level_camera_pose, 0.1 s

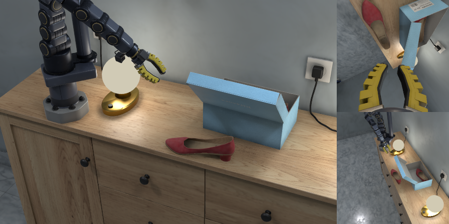R -60 776 1338, 67 74 -5, 56 -46 68, 19. Camera 1052, -2 57 82, 100 3 0
R485694585567574495556454568019

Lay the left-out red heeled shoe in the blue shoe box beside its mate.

R490702582568573492530482594018
